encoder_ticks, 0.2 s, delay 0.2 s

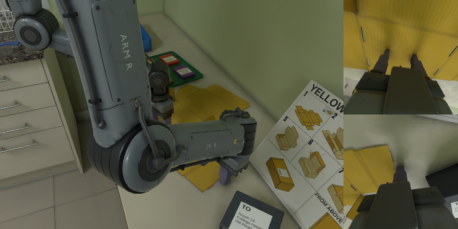R joints -11 16 -7 82 -36 -65 42, 316 -277 817, 0 0 -100, 2 -100 0, 0. L joints -3 2 -38 74 1 -71 39, 308 32 816, 0 0 -100, 2 -100 0, 60. Torso joints 671. Base. Camera -103 -579 1461, 47 62 -63, 79 -61 -1
1927,2233,1968,2976,1642,1313,2527,0,2018,2065,1614,2886,2058,1244,2488,60,671,0,0,2048

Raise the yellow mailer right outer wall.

1943,2198,2033,2943,1547,1329,2531,0,2023,2061,1615,2862,2059,1261,2488,60,670,0,0,2048
